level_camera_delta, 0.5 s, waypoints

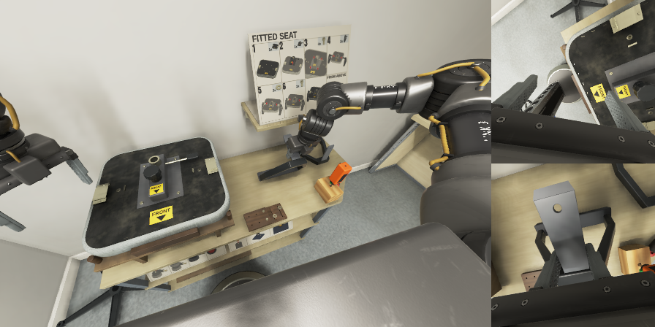R 206 511 481, -9 96 26, 95 0 32, 40. L -388 301 159, -9 99 -14, 33 17 93, 110. Base. Head -15 50. Camera 752, 0 77 64, 100 0 0

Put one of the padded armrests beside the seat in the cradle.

R500489499500500500495 L500500499
